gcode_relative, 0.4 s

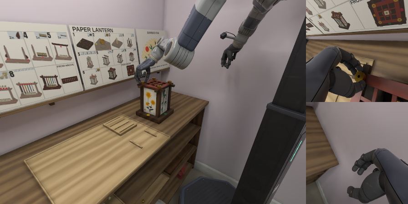R 303 -199 328, 0 0 -100, 83 -56 0, 34, tips 15 23 125, 24 71 126, 6 71 125, -10 40 67, -21 39 60. L 520 267 233, -1 0 -100, -41 -91 0, 18, tips 15 -31 125, 24 -65 125, 6 -65 125, -10 -40 65, -21 -39 59. Base. Camera -256 693 498, 76 -49 -41, -53 -85 3

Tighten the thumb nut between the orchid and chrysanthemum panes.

T1 G91 G1 X0.0 Y0.0 Z0.0 A0.0 B0.0 C0.0 S33.8
T2 G91 G1 X0.0 Y0.4 Z-0.1 A0.0 B0.0 C-5.0 S2.7
T2 M100 (thumb) 0.0 -0.4 0.2
T2 M100 (index) 0.4 0.7 -0.4
T2 M100 (middle) -0.9 0.2 0.2
T2 M100 (ring) 0.1 0.1 -2.4
T2 M100 (little) 0.9 -1.1 -3.0
